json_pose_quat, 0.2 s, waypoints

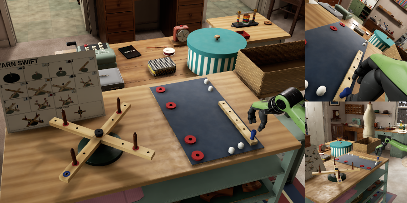R 554 -239 104, 0 0 -100, 96 -27 0, 34, tips 15 22 125, 23 71 125, 6 72 125, -10 41 66. Base. Camera -19 645 947, 66 -45 -60, -56 -83 1
{"arm": {"position": [0.554, -0.239, 0.104], "rotation": [0.000, -0.798, -0.602, -0.002], "gripper": 0.034, "thumb": [0.015, 0.022, 0.125], "index": [0.023, 0.071, 0.125], "middle": [0.006, 0.072, 0.125], "ring": [-0.010, 0.041, 0.066]}, "base": [0.000, 0.000, 0.000]}

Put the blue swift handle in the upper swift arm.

{"arm": {"position": [0.554, -0.240, 0.103], "thumb": [0.015, 0.023, 0.125], "middle": [0.006, 0.071, 0.125]}, "base": [0.000, 0.000, -0.001]}
